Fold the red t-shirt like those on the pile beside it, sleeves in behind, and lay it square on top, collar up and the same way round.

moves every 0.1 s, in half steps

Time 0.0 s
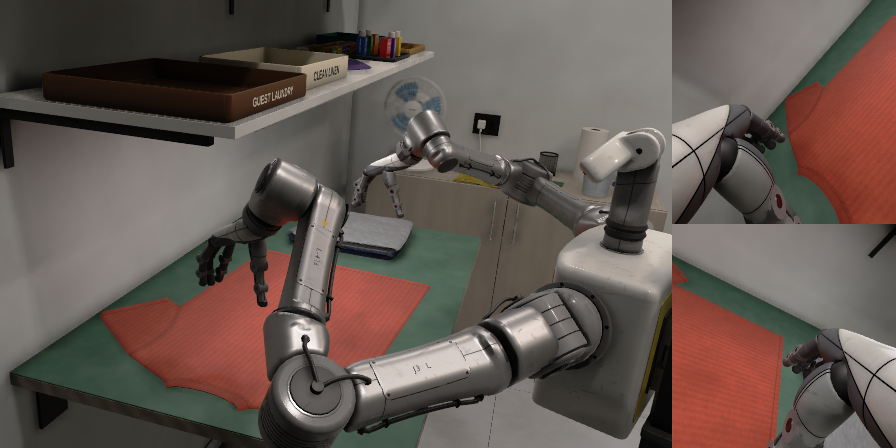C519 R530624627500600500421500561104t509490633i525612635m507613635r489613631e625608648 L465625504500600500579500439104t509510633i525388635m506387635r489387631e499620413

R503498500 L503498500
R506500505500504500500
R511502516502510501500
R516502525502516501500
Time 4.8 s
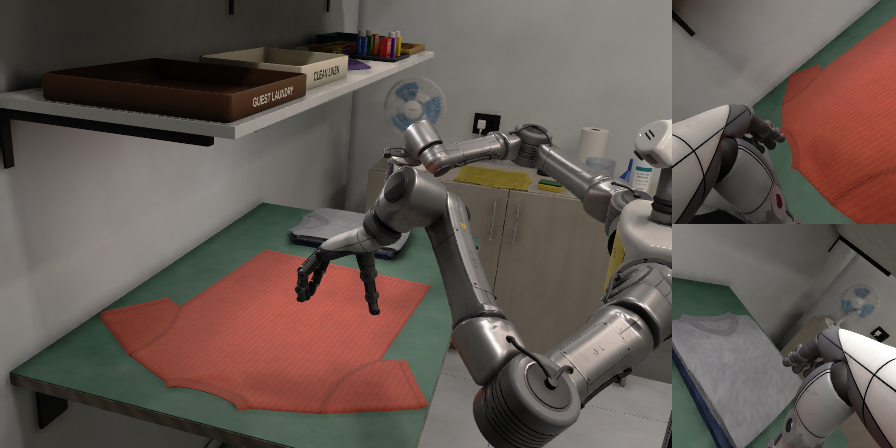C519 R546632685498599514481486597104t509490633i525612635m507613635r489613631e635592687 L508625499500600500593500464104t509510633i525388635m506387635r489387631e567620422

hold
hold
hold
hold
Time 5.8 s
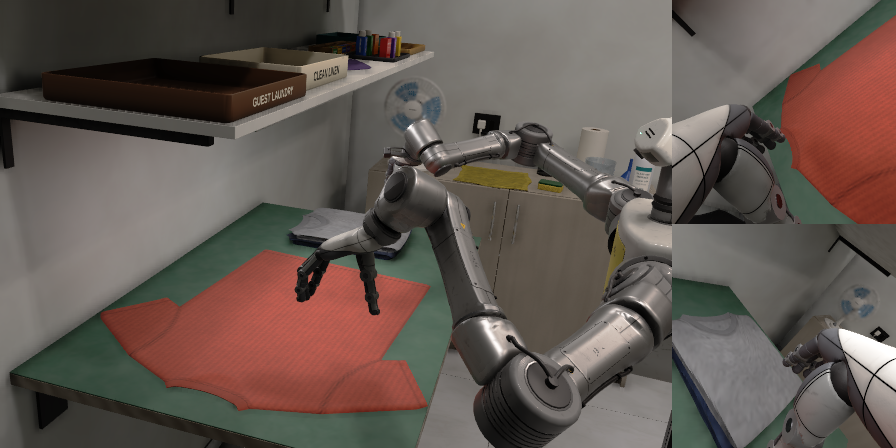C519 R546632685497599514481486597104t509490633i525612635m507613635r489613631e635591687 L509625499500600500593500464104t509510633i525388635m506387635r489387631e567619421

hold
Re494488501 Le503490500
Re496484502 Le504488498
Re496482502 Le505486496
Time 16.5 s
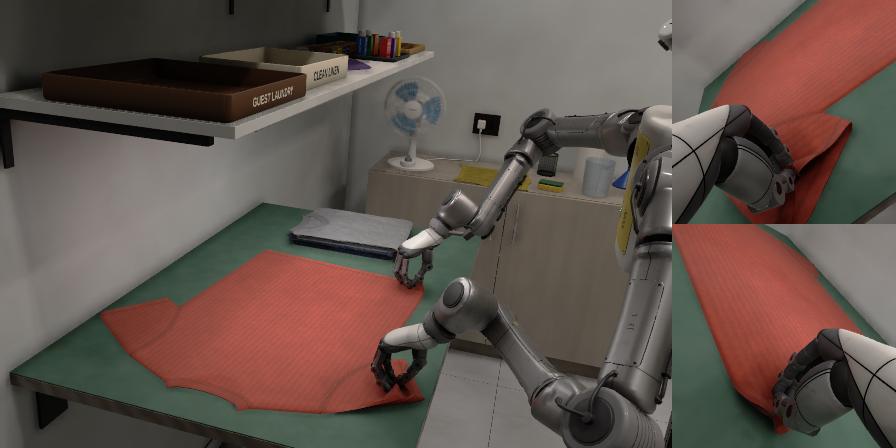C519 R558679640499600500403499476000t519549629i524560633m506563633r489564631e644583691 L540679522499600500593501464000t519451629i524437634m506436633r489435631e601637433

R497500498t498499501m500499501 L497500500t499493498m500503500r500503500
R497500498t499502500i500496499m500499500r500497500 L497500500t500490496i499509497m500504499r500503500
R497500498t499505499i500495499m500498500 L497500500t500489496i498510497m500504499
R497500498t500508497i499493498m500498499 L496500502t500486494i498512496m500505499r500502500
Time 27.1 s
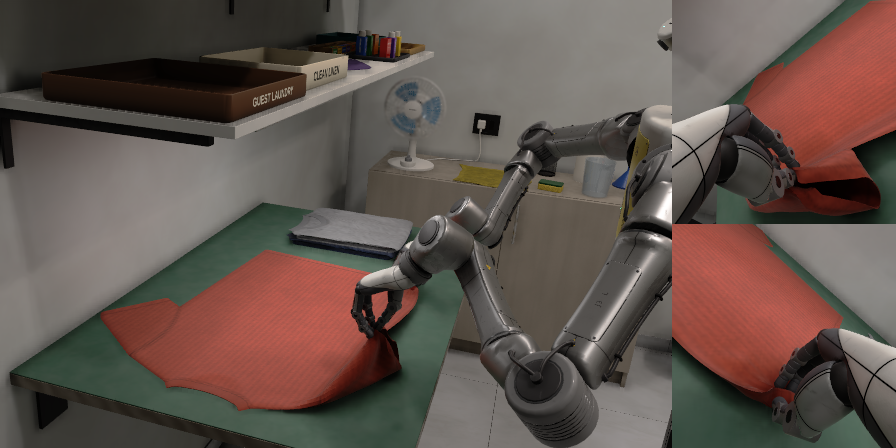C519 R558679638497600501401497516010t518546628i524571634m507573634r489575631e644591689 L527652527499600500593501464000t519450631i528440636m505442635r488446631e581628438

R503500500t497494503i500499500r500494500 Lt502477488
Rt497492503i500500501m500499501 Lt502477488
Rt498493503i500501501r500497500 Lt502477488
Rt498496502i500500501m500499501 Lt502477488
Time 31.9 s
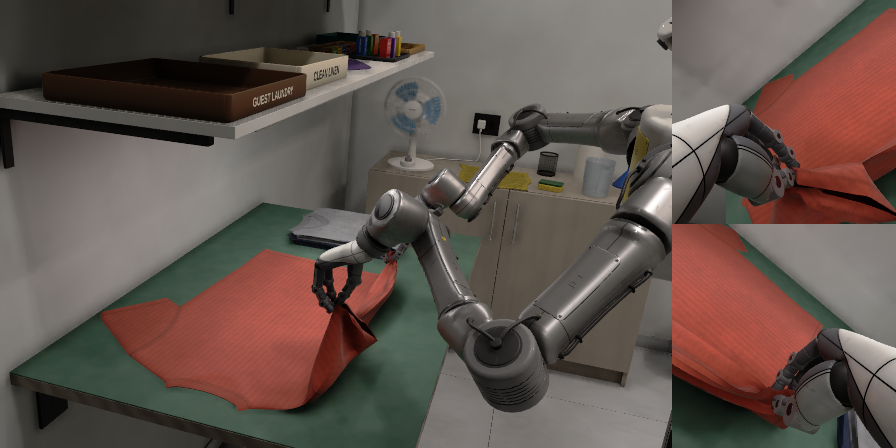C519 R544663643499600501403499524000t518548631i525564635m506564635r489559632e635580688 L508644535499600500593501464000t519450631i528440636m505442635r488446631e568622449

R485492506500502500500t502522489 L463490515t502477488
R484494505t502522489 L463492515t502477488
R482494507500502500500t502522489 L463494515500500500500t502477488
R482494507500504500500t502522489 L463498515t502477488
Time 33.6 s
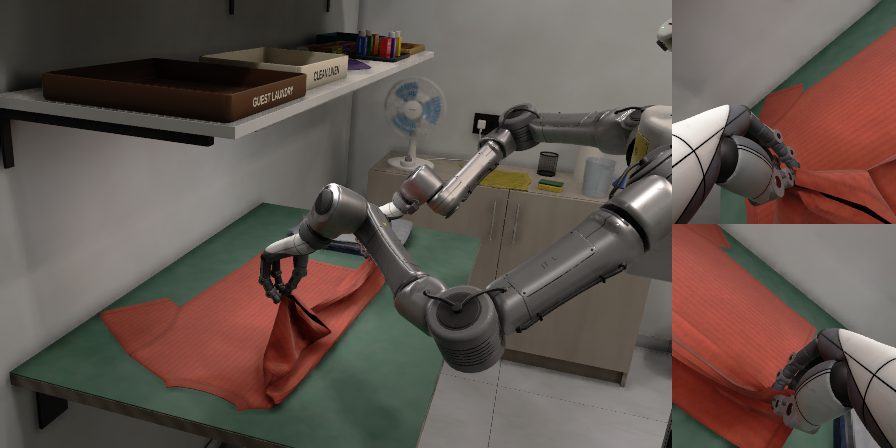C519 R531662648499600500404499529000t518548631i525563635m506564635r489559632e627579684 L481646545499600500593501464000t519450631i528440636m505442635r488446631e556618466

Rt502522489 Lt502477488
Rt502522489 L501498498t502477488
Rt502522489 Lt502477488
Rt502522489 Lt502477488
Rt502522489 Lt502477488
Rt502522489 Lt502477488
R500498500498500499500t502522489 L497502500t502477488
R496500502498502493500t502522489 L489506504500500497500t502477488
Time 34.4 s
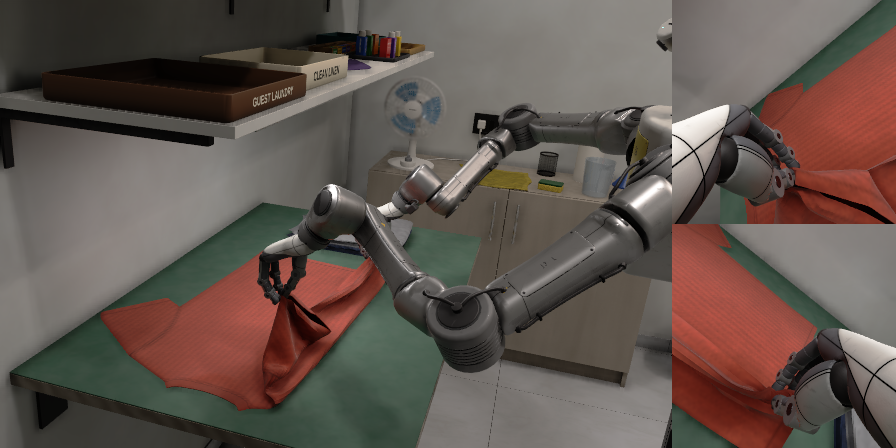C519 R531663648501600500404501530000t518548631i525563635m506564635r489559632e627579684 L480647545500600500593500464000t519450631i528440636m505442635r488446631e556618466

R489504504497502490500t502522489 L482510507498500493500t502477488
R485506506497502488500t502522489 L477514507498500493500t502477488e484484528
R485506506495502486500t502522489 L474520511498500493500t502477488e484486531
R486506505495502486500t502522489 L474520511496500495500t502477488
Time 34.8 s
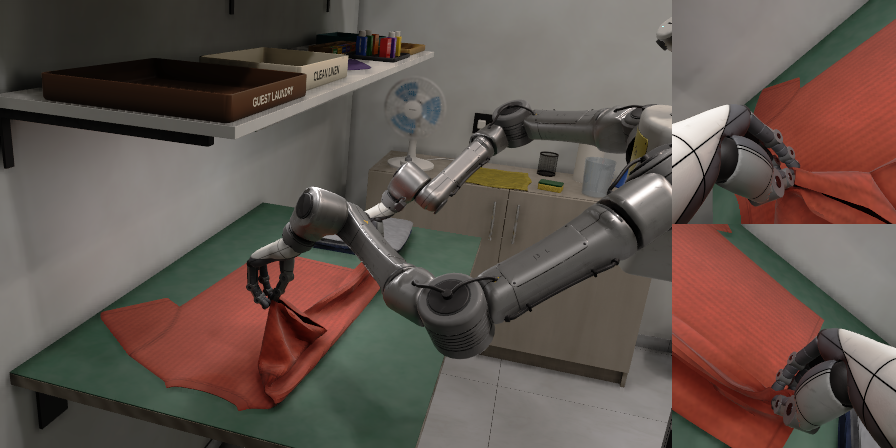C519 R528664649509600497405510531000t518548631i525563635m506563635r489559632e622577681 L476650547505600498593495464000t519450631i528440636m505442635r488446631e553615471

R487508508495502484500t502522489 L476524509498500493500t502477488
R484510508495502484500t502522489 L473526509498500493500t502477488
R484512508495502484500t502522489 L474532508496500492500t502477488
R485514506493502482500t502523489 L476532509496500492500t502477488
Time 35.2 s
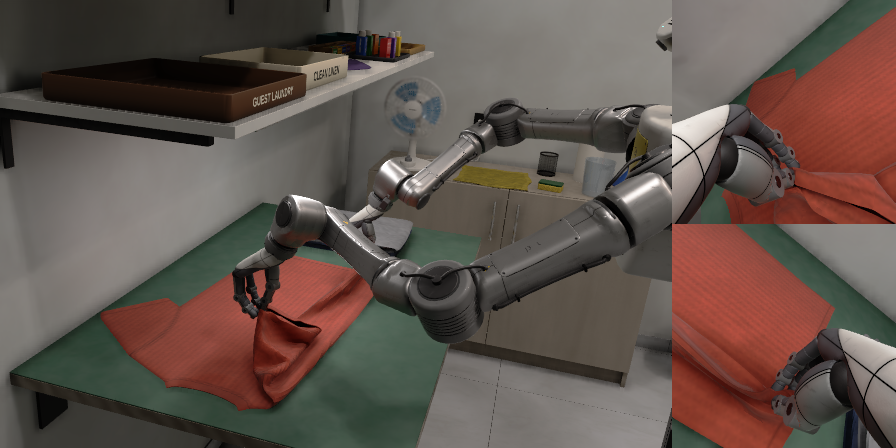C519 R525668651523597491408525531000t518548631i525563635m506563635r489559632e615575676 L469658549512599495592487464000t519450631i528440636m505442635r488446631e550613479

R485512506495502484500t502523489 L478534509498500493500t502477488
R488514506495502484500t502523489 L480534507498500493500t502477488
R490514507495502484500t502523489m500489495r500499500e457510460 L484534505498500493500t502477488
R488514506495502484500t502523489e458512456 L486534505496500495500t502477488m500509496
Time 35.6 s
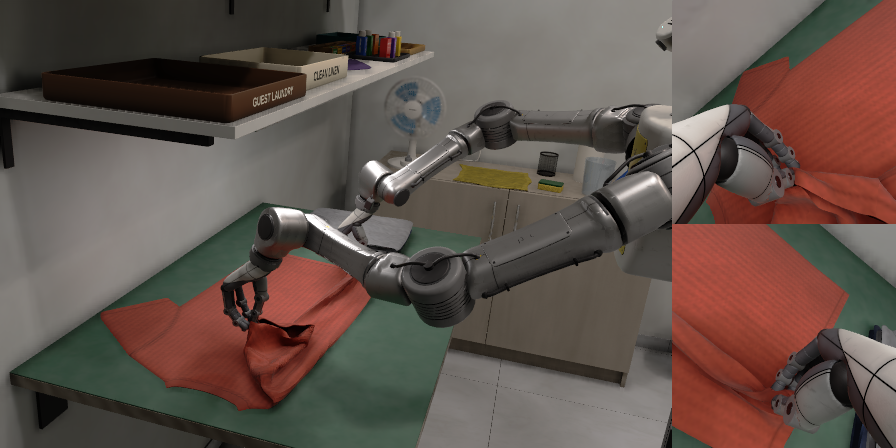C519 R522671652536592486413538531000t518548632i525564635m507564636r489558632e608576670 L464666551519598493591480464000t519450631i528440636m505442635r488446631e548611488

R491514506497502485500t502523489 L488532503496500495500t502477488
R495516504497502488500t502523488 L492532501496500495500t502477488
R496514502497502488500t502523488i497482493 L494526501496500495500t502477488r500501500
R497510500497502490500t502523488 L499522502498500496500t502477489
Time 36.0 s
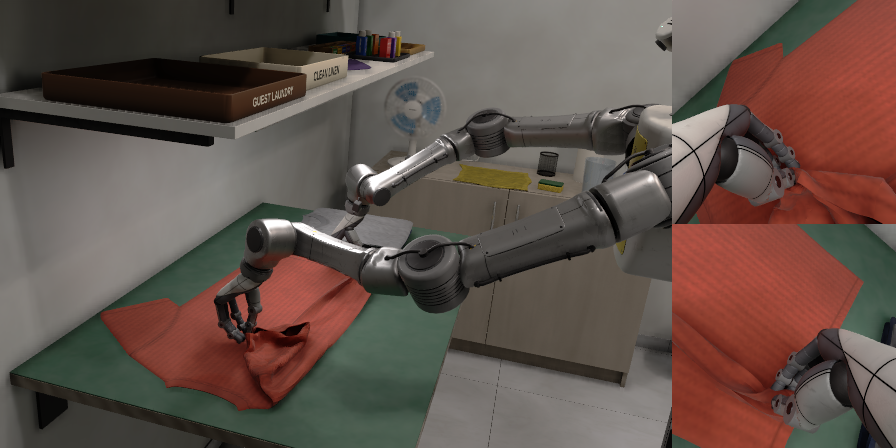C519 R521674653544588483418547531000t518548632i526564635m507564636r489558632e601580662 L462673551523597491590475465000t519450631i528440636m505442635r488446631e547609497

R500506500499500494500t502523489 L499514502t502477489
R503500500500500497500t502523489 Lt502477488
Rt502523489 L504498498500498500500t502477488
Rt502523488m499488495r500499499 Lt502477488
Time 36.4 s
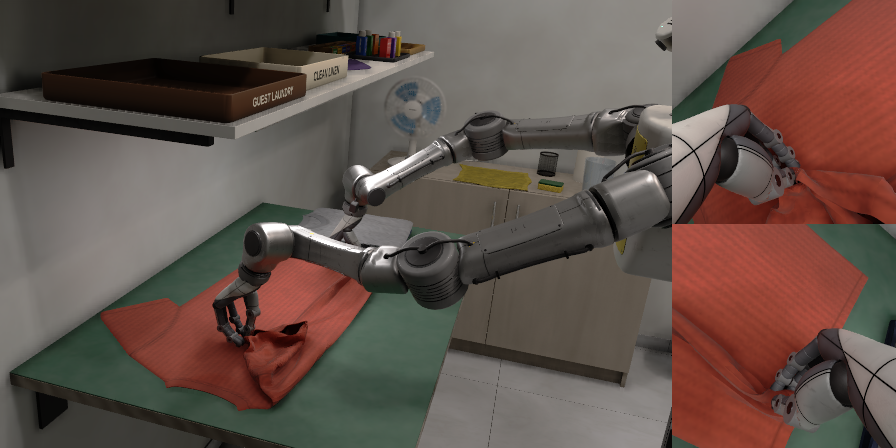C519 R520675653547587482419550531000t518548632i526563635m507564636r489558632e600581660 L462675551524597491590474465000t519449632i528439636m505442635r488447631e547609500

Rt502523488 L506496499500500500500t502477488
Rt502523488 Lt502477488
Rt502523489 L503498500t502477488
Rt502524489 Lt502477488
Rt502524489 Lt502477488
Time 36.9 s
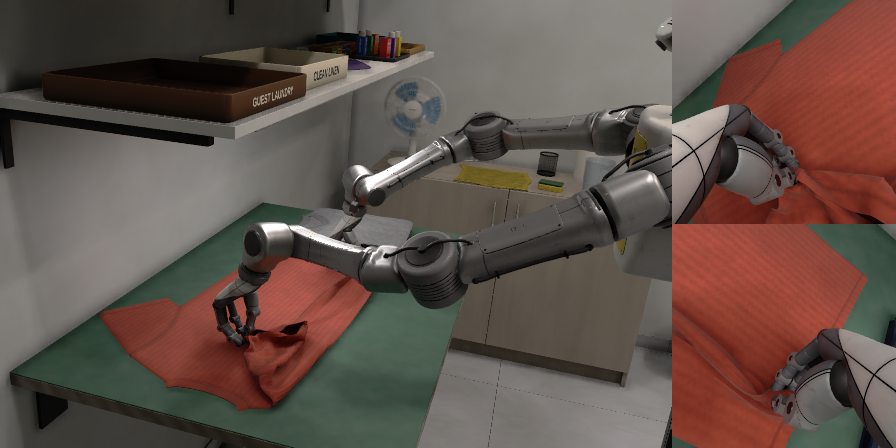C519 R520675653547587482419550531000t518548632i526564635m507564636r489557631e600581660 L462675551524597491590474465000t519449632i528439636m505442635r488447631e547609500

Rt502524488i496482493 Lt502477488
Rt502524488r500499500 Lt502477488
Rt502524487i496481492m499487494 Lt502477488
Rt502524487 Lt502477488
Rt502524488 Lt502477488
R503496500t502521490i498482493m499489495 Lt502481490i494517493m500508496r500499500
R500494500t500509496i499489496m499493497r499502500 L501496498t500492497i495511496m501504498r500497500
R497494500t498494501i499497499m499499499r499507500 L500494500t498508502i497501499m501497500r500492500
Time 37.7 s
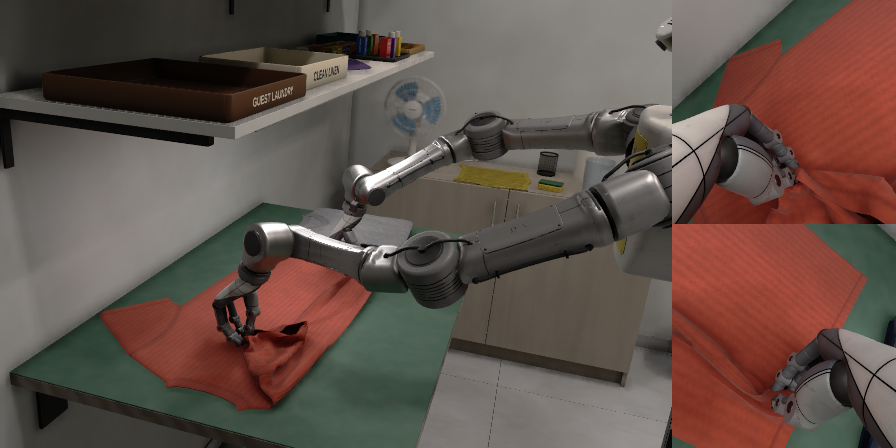C519 R520675653547587482419550531000t518548632i526563636m507563636r489557631e600581660 L461675551524597491590474465000t519449632i527439636m506442635r488446631e547609500

R496494502t498492502i499498500m499498499r500505500 L499494502t498511502i498499499r500494500
R496494502t498488503i499501500m500502499r500506500 L499496502t498513503m500495500r500493500
R497494500m500501500r500502500 L499494502t498511502i499497500
R499494502t499494501i500504500m500504500r500504500 L500494500t499505501i500497500m500497500r500496500
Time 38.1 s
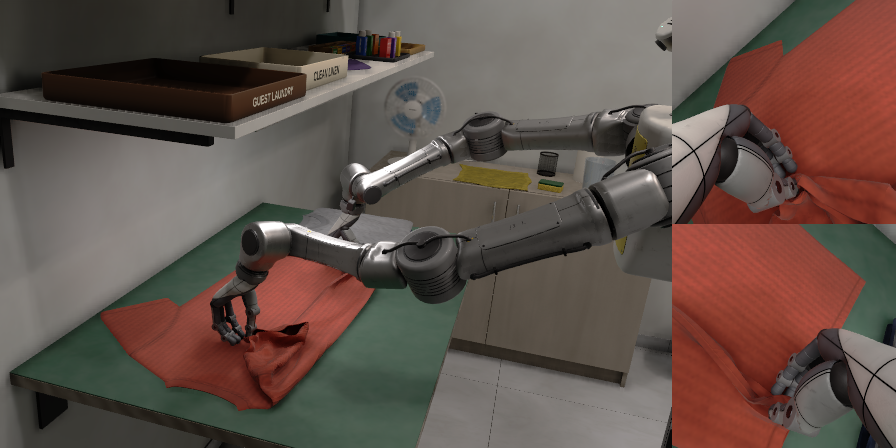C519 R518674654547587482419550531011t516537635i524563635m506564635r489564631e598582658 L460674552524597491590474465008t516462634i525438635m506437635r488438631e547607502

R499494502t500498500 L500494500i500497500m500498500r500497500
R497494500t500499499i500503500m500503500r500503500 L500496500t500501499i500497500m500497500r500496500
R497494500i500502500r500502500 L500496500
R497494500t500498500i500502500m500502500r500503500 L500494500t500503500i500497500m500497500r500497500
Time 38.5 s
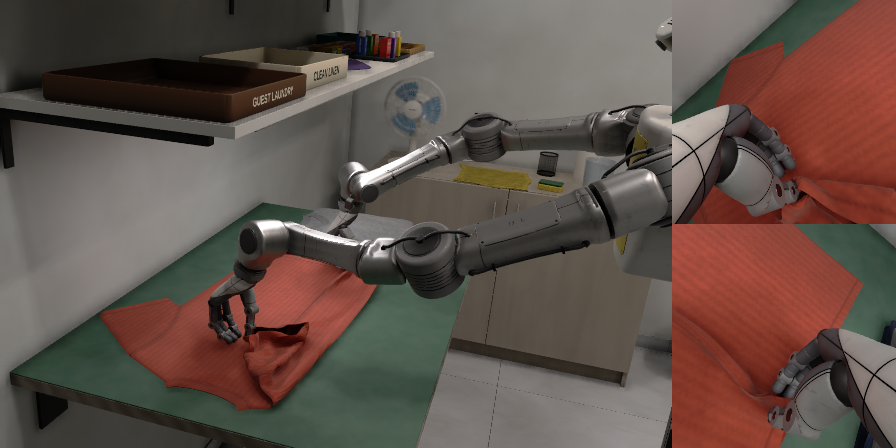C519 R517674654547587482419550531016t516535634i524567635m506567635r489567631e598582657 L459674552524597491590474465014t516464634i524434635m506434635r488433631e547606504

R497492500i500502500m500502500 L500494500
R496486502t499496500i500503500m500504500r500504500 L500488503t499504500i500496500m500496500r500497500
R496480502i500503500 L498478503r500497500
R496474502 L499474502t499503500i500497500m500497500r500497500
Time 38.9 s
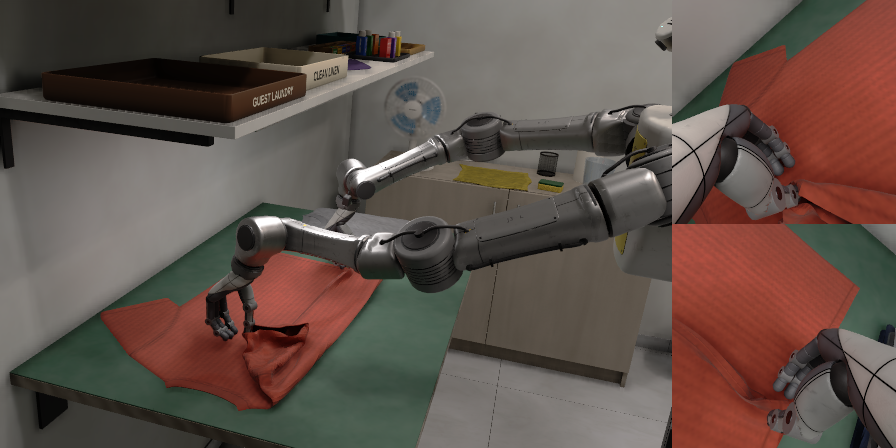C519 R516672655547587482419550531021t515532634i525569635m506570635r489570631e597581655 L458672553524597491590474465020t516468634i525431635m506431635r488431631e546604506

R498472503i500502500m500501500 L499472502
R498476503502500504500t500497500i500503500m500503500r500503500 L498476503500502503500t499503500i500497500m500497500r500496500
R498484503504500511500 L501482506502506504500m500497500r500497500
R498486503508500516500t499497500i500503500m500503500r500503500e513484520 L506486509504510508500t499503500i500497500m500497500r500497500
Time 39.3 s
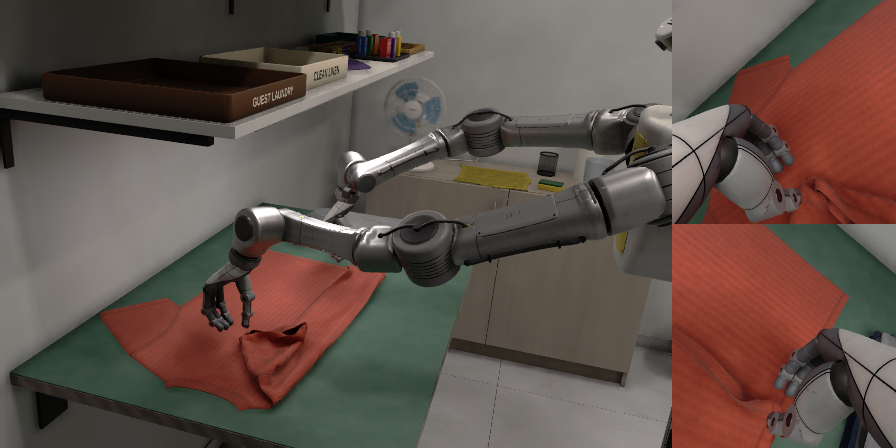C519 R514667656544589484417546532028t515529634i525573635m506573635r489574631e598578658 L456667554522597491590476463028t515471634i525427635m506427635r488426631e545602506

R498486503507500520500e516478525 L504486511506512509500
R498484503507500523500t499497500i500503500m500503500r500503500e517486528 L503484512507514510500t499503500i500497500m500497500r500497500
R496484505509500524500t500498500r500502500 L502484514509514512500
R495484506511500526500t499497500i500503500m500503500r500503500 L502484514508514513500t499503500i500497500m500497500r500497500
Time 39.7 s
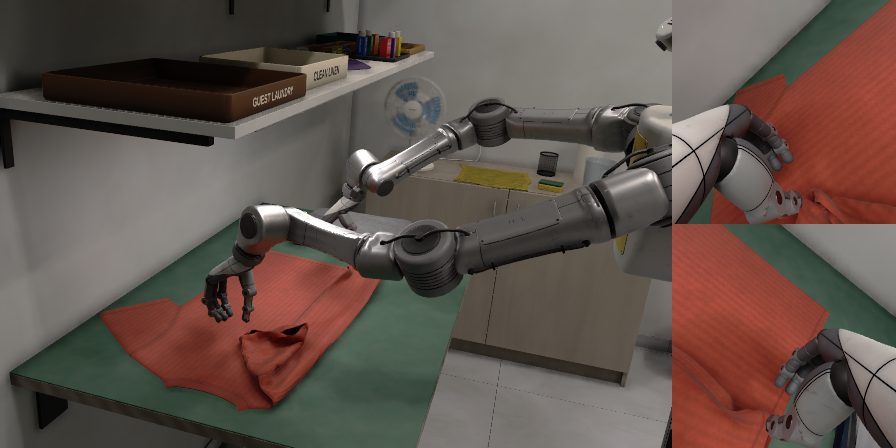C519 R512664657528595490411530534034t515526634i525576635m506576635r488577631e603573666 L455665557514599494587485453034t514474634i525424635m506424635r488423631e545605501

R495486506509500527500i500501500 L502482514508514513500t500501500
R496486505508500526500t499497500i500503500m500503500r500503500 L502486514507514510500t500503500i500497500m500497500r500497500
R496486505507500523500t500498500i500502500m500502500 L500486513507514510500t500502500i500498500m500498500r500499500
R496490505507500520500t499497500i500503500m500503500r500503500 L502486511506512509500t499504500i500497500m500497500r500497500
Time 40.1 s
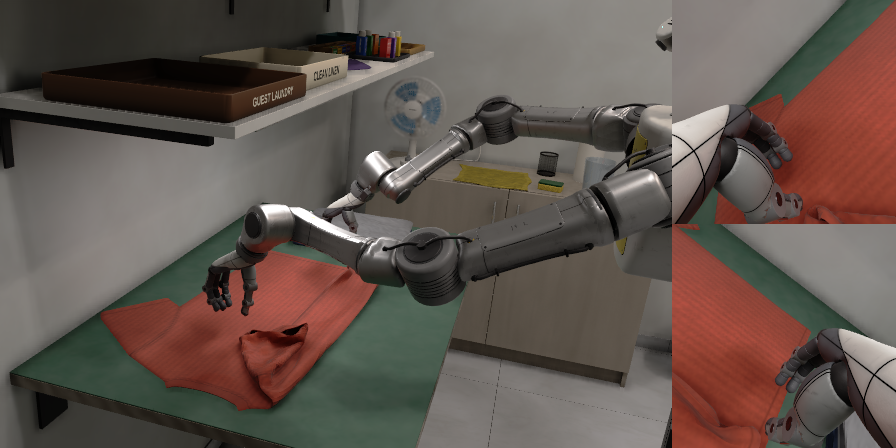C519 R509662659511599496407512536039t514524634i525578635m507579635r488579631e609573672 L455662561505600497583494445038t514476634i525422635m506422635r488421631e546607497

R498492503507500518500t499494500i500505500m500505500r500505500 L501488508504510508500t499506500i500495500m500495500r500495500
R500494500506500512500t499491500i500508500m500508500r500508500 L501492506504506505500t499509500i500492500m500492500r500491500
Rt499492500i500508500m500508500r500508500 L502496501503502502500t499508500i500492500m500492500
R501498498499500502500 L504498498
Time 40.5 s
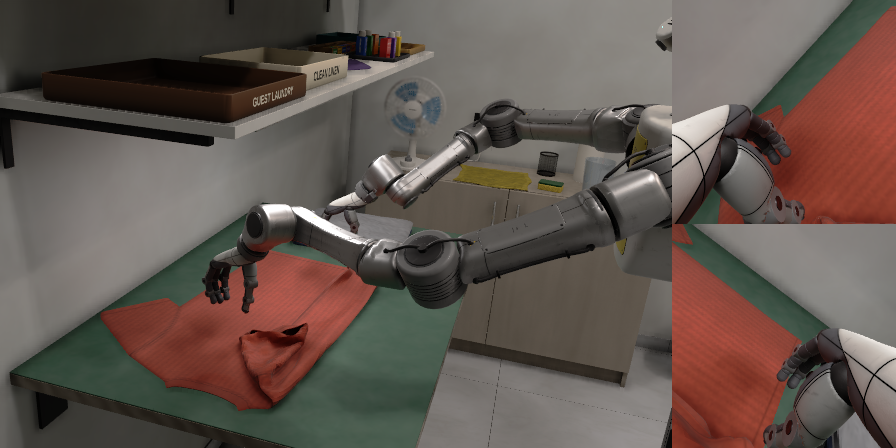C519 R508660660500600501407500536053t513517634i525585636m507585635r488586631e612576674 L454660563500600500580500440053t513484634i525415635m506415635r488414631e546607496

hold
R503498500
L503496500
R503496500
Re494502495 Le494500505
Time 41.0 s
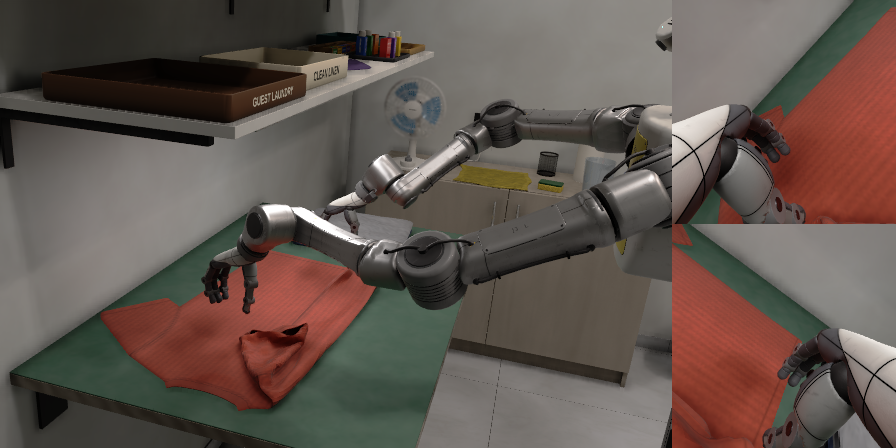C519 R508660660500600500407500536059t512513634i525589635m507589635r488589631e612576674 L454660563500600500580500439059t512487634i525411635m506411635r488411631e546607496

Re494506498 Le492506504
Re496510499 L504496498e492514504
Re496510499 Le492516504
Re497514500 Le492518504
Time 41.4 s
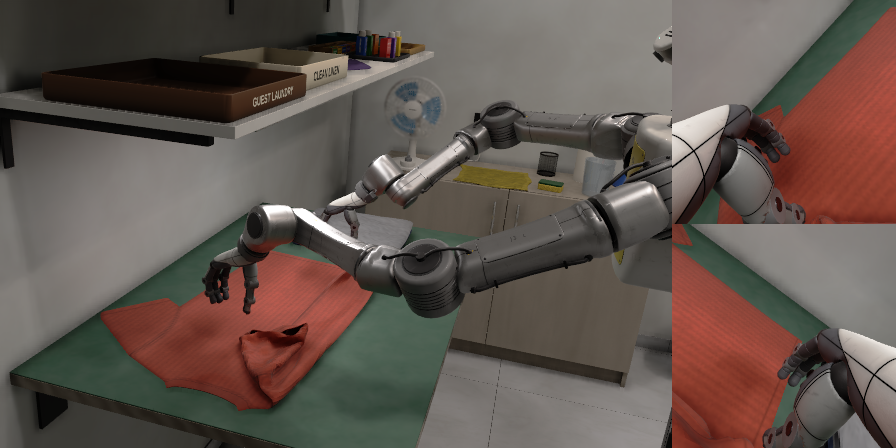C519 R508660660500600500407500536059t512513634i525589635m507589635r488589631e613577675 L454660563500600500580500439059t512487634i525411635m506411635r488411631e545611494

Re497514500 Le491518506
Re497516500 Le492518507
Re497516498 Le492518507
Re497516498 Le492518507
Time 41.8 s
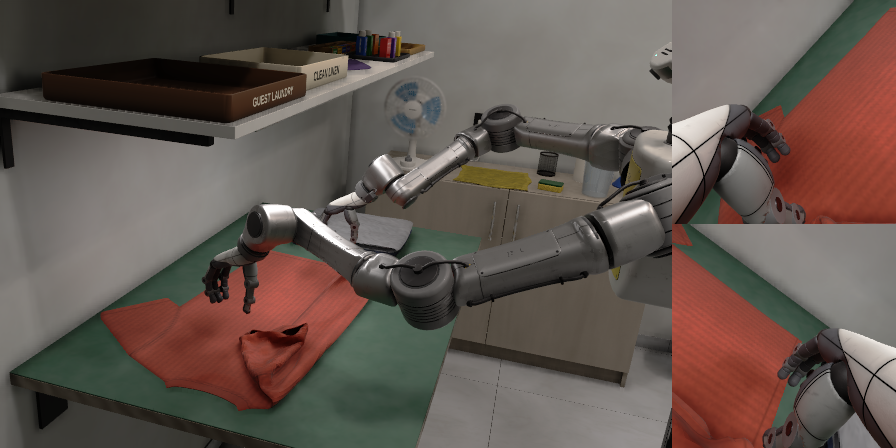C519 R508660660500600500407500536059t512513634i525589635m507589635r488589631e613579676 L454660563500600500580500440060t512487634i525411635m506411635r488411631e544616492

Re497516498 Le492518507
Re497516498 Le491516508
Re497518498 Le491516508
Re497518498 L503498500e491518508
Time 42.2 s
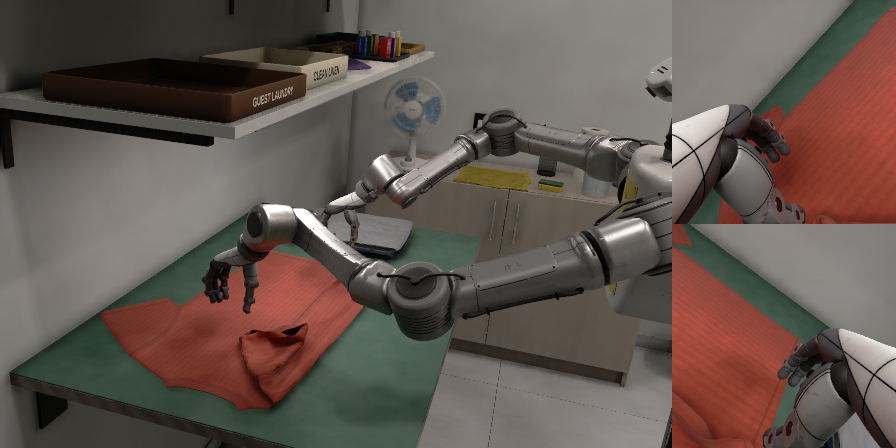C519 R508660660500600500407500536059t512513634i525589635m507589635r488589631e614582677 L454660563500600500580500439060t512487634i525411635m506411635r488411631e542620491

R503498500e497516498 Le493516510
Re495514496 Le496510509
Re494510495 L503498500e497504510
Le497500510
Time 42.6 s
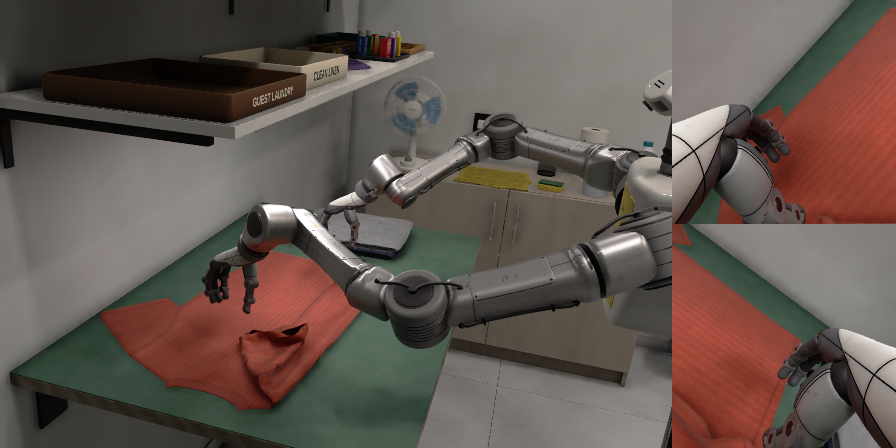C519 R508660660500600500407500536059t512513634i525589635m507589635r488589631e615584677 L454660563500600500580500440060t512487634i525411635m506411635r488411631e542623491

hold
hold
hold
B501500500
B507500500
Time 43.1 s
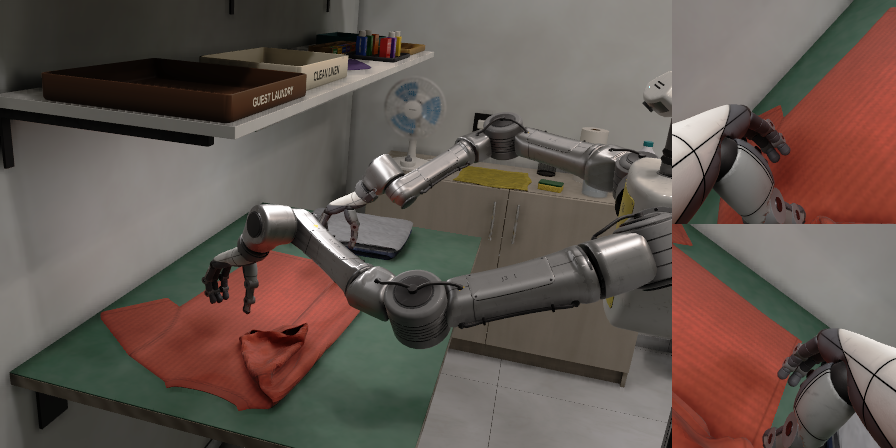C519 R508660660500600500407500536059t512513634i525589635m507589635r488589631e615585677 L454660563500600500580500439060t512487634i525411635m506411635r488411631e541623491

R501500498 B515500500
B522500500
B529500500
B536501499
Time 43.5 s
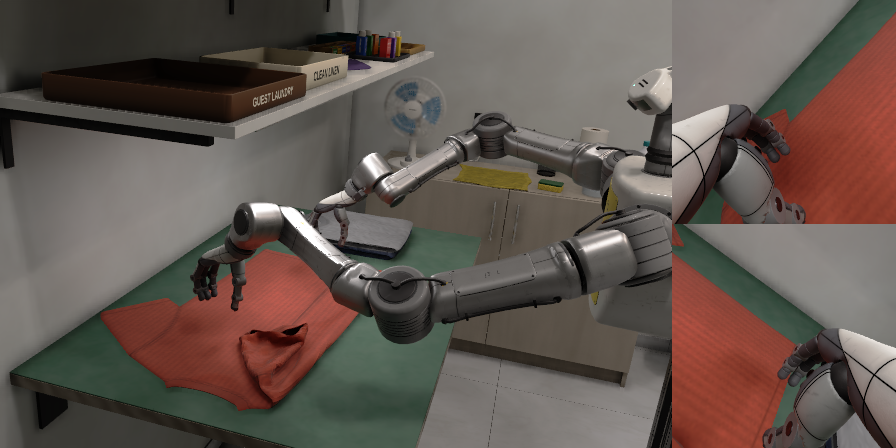C519 R499660663500600500407500536059t512513634i525589635m507589635r488589631e606585680 L446661566500600500580500439060t512487634i525411635m506411635r488411631e533623495

B540501499
B543501500
B545500500
B546500499
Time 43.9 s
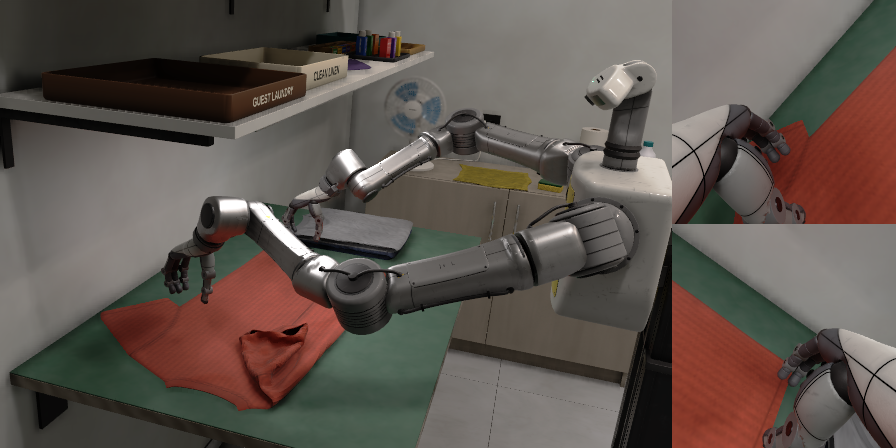C519 R484660669500600500407500536059t512513634i525589635m507589635r488589631e589585687 L430661572500600500580500439060t512487634i525411635m506411635r488411631e515623501

B546500499
B543501500
B539501500
B534501500
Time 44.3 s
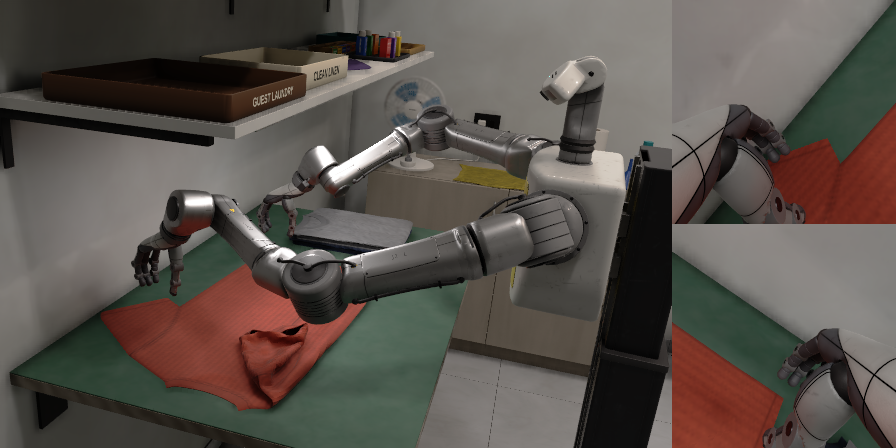C519 R464661677500600500407500536059t512513634i525589635m507589635r488589631e571585694 L410661580500600500579500439060t512487634i525411635m506411635r488411631e497623508

L505494496 B528500500
B521500500
B514500500
hold
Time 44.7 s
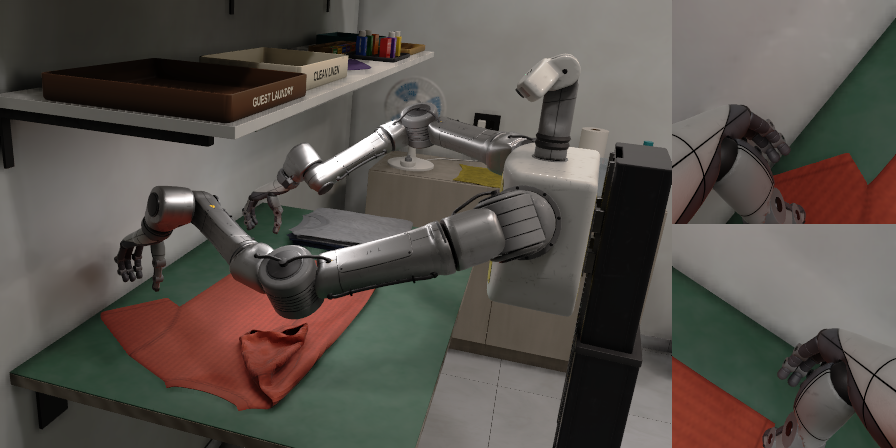C519 R455660680500600500407500536059t512513634i525589635m507589635r488589631e562584697 L401661583500600500579500439060t512487634i525411635m506411635r488411631e488623511

hold
hold
hold
hold
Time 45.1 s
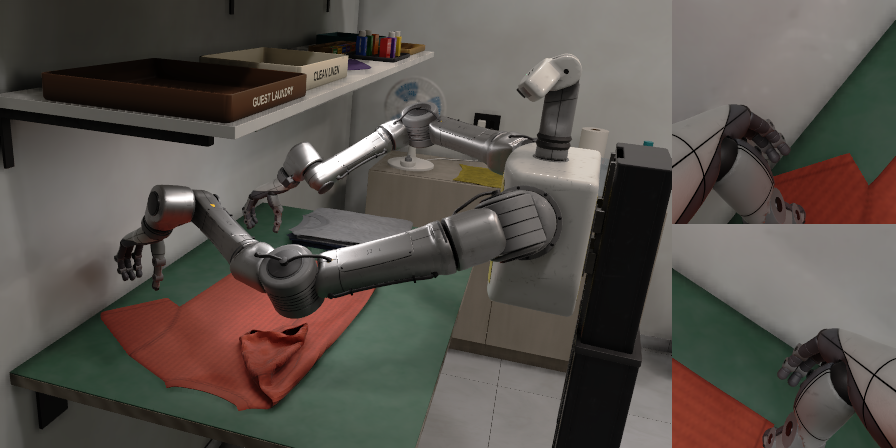C519 R455660680500600500407500536059t512513634i525589635m507589635r488589631e562585697 L401660583500600500579500439060t512487634i525411635m506411635r488411631e488623511

R503510502i500499500m500499500r500499500 L498510503500506500500
R509518502t500501500 L498516506500512500500
R512520501498500499500 L500520507498514499500
R510522503i500499500m500499500r500499500 L501520508498514499500
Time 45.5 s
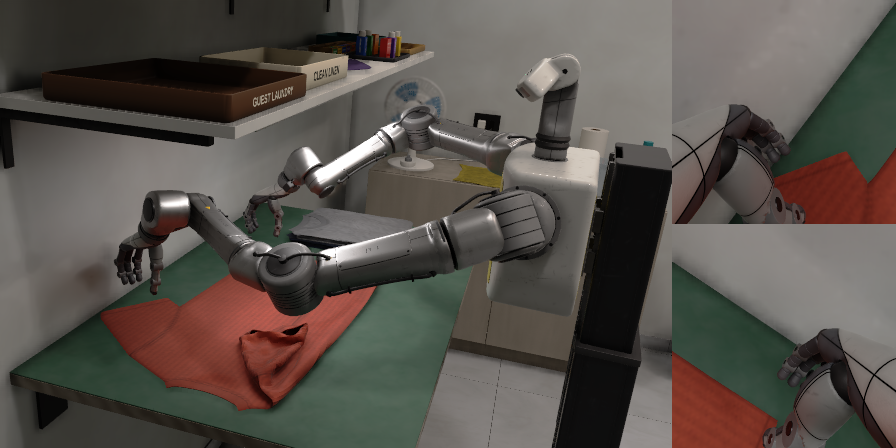C519 R456663680501600499407501536058t513514634i525588635m507588635r488589631e563586698 L400664584501600500575499434060t512487634i525411635m506411635r488411631e488623514

R509522502t500505500i500498500m500499500 L500520507500512500500
R509522502501500498500t500501500i500499500r500499500 L498520509500512500500
R509522502t500503500i500498500m500499500r500499500 L500520507498514499500
R509522502498500499500t500499500i500499500m500498500r500498500 L500520507498514499500
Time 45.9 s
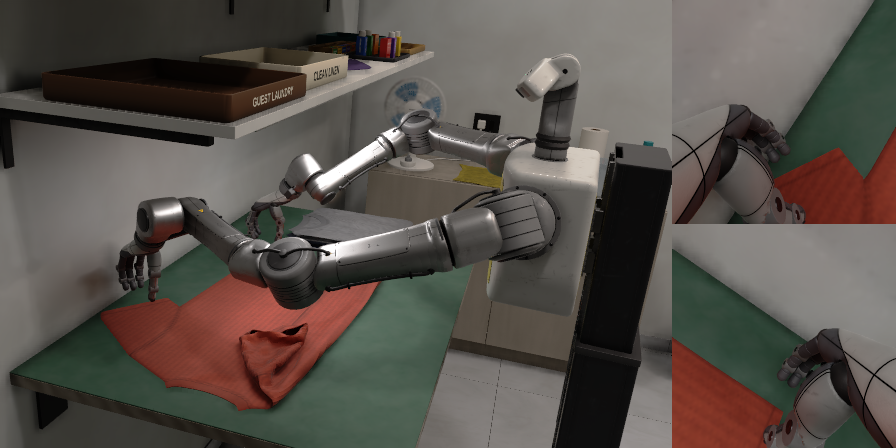C519 R458669681502600500407502536054t513516634i525587636m507587635r488588631e563590698 L399669586501600499568498426060t512487634i525411635m506411635r488411631e488622518

R509522502498500499500 L500522507500514500500
R509520502m500499500 L498520506500512500500
R507514500 L501514506
R504510501 L504508501500502500500
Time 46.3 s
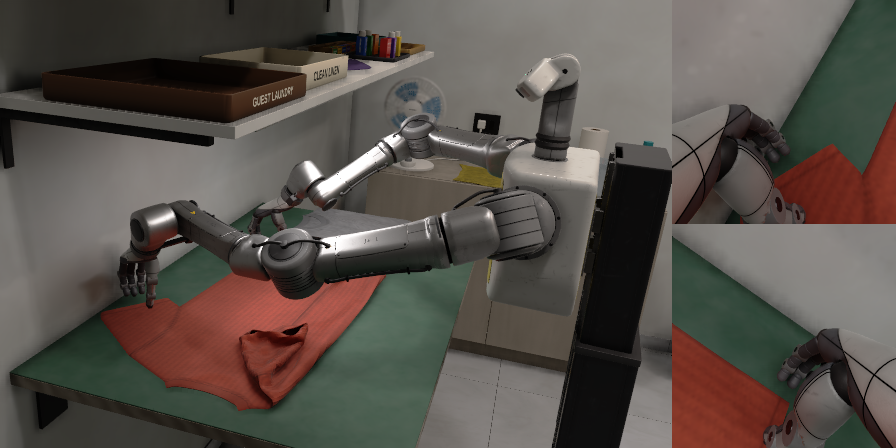C519 R459673682502600499407502536054t513516634i525586636m507586635r488586631e563592699 L398673588502600498561498421060t512487634i525411635m506411635r488411631e488620524

R503508500 L505508496
R502508497 L504510498
R502510497 L504510498
R501512498e489506492 L504510498
